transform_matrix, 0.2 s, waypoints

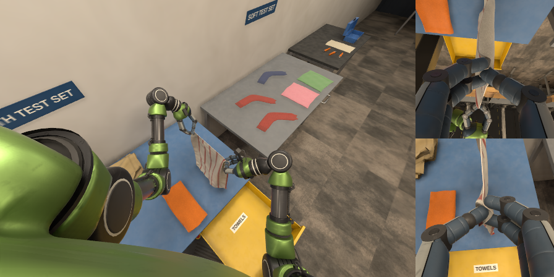R 424 49 1187, 33 62 -71, 89 -46 2, 0, tips 0 -4 141, 12 8 145, -12 4 144. L 530 267 1187, -23 -48 -85, 90 -44 0, 0, tips 0 3 142, 12 -5 144, -12 -3 144. Base. Head 20 55. Camera 102 26 1823, 54 20 -82, 34 -94 0
right matrix: 0.311 0.890 0.334 0.424 0.639 -0.455 0.620 0.049 0.704 0.021 -0.710 1.187; gripper: 0.000; thumb: 0.000 -0.004 0.141; index: 0.012 0.008 0.145; middle: -0.012 0.004 0.144
left matrix: 0.369 0.900 -0.231 0.530 0.762 -0.435 -0.479 0.267 -0.532 0.000 -0.847 1.187; gripper: 0.000; thumb: 0.000 0.003 0.142; index: 0.012 -0.005 0.144; middle: -0.012 -0.003 0.144
base: 0.000 0.000 0.000
head: 0.349 0.959

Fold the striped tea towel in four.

right matrix: 0.310 0.890 0.334 0.424 0.639 -0.455 0.620 0.049 0.704 0.021 -0.710 1.187; thumb: 0.000 0.016 0.128; index: 0.012 -0.012 0.134; middle: -0.012 -0.013 0.135
left matrix: 0.368 0.900 -0.231 0.530 0.762 -0.435 -0.480 0.267 -0.533 0.000 -0.846 1.187; thumb: 0.000 -0.018 0.128; index: 0.012 0.013 0.135; middle: -0.012 0.013 0.135
